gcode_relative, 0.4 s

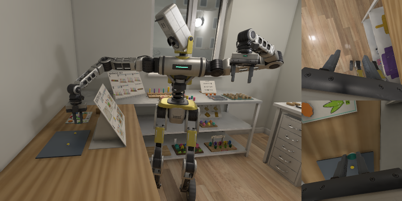R 299 -615 58, -1 2 -100, -36 93 3, 24. L 346 269 384, 34 -6 -94, -17 -98 0, 60. Base. Camera 1161 -47 495, -95 -13 -29, -14 99 4

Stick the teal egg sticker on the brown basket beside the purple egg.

T1 G91 G1 X-61.2 Y-45.0 Z-5.6 A6.2 B2.4 C-0.8 S18.9
